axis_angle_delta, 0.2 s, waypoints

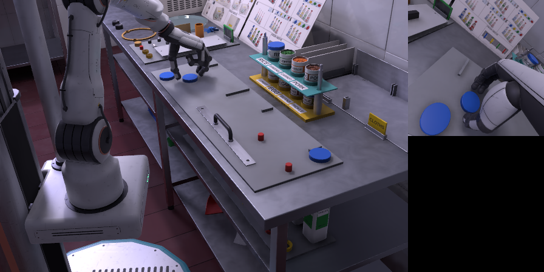R 314 581 39, 0 0 -100, 93 38 0, 65, tips 21 24 177, 34 110 178, 9 109 178, -14 57 93, -30 56 85. Camera 378 -976 722, -1 85 -53, 100 -2 -5

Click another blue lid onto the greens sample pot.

position: 0.0 0.1 -1.2; rotation: 0.99 -0.04 -0.15 0.1; gripper: 5.8; thumb: 0.0 0.6 0.0; index: 0.0 -0.3 0.0; middle: 0.0 -0.3 0.0; ring: 0.0 0.1 -0.4; little: 0.1 0.0 -0.4
